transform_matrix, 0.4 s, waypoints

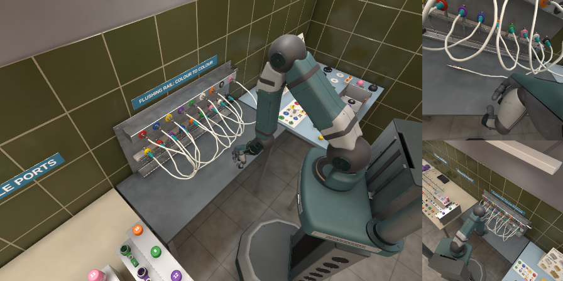R 389 -121 93, 9 35 -93, 56 -79 -24, 7, tips 18 31 107, 18 63 108, 7 44 75. Base. Camera 335 516 983, 18 -63 -75, -96 -28 1
matrix: 0.823 0.560 0.090 0.389 0.500 -0.791 0.352 -0.121 0.269 -0.245 -0.932 0.093; gripper: 0.007; thumb: 0.018 0.031 0.107; index: 0.018 0.063 0.108; middle: 0.007 0.044 0.075
base: 0.000 0.000 0.000

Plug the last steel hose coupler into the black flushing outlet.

matrix: 0.568 0.756 0.326 0.427 0.739 -0.642 0.204 -0.084 0.364 0.125 -0.923 0.041; index: 0.017 0.063 0.107; middle: 0.006 0.043 0.075
base: 0.000 0.000 -0.001
